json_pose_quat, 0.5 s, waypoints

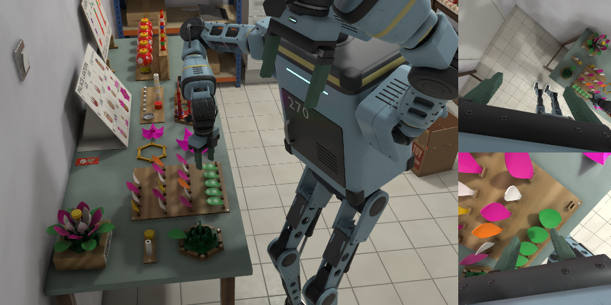R 274 -306 83, 0 1 -100, -93 -38 -1, 54. L 446 318 710, 21 0 -98, 0 -100 0, 110. Base. Camera 897 868 1084, -42 -69 -59, -85 52 0
{"right": {"position": [0.274, -0.306, 0.083], "rotation": [0.005, -0.831, 0.557, 0.002], "gripper": 0.054}, "left": {"position": [0.446, 0.318, 0.710], "rotation": [0.001, 0.994, -0.001, 0.108], "gripper": 0.110}, "base": [0.000, 0.000, 0.000]}

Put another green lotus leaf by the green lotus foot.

{"right": {"position": [0.244, -0.334, 0.057], "rotation": [-0.001, -0.831, 0.557, 0.003]}}
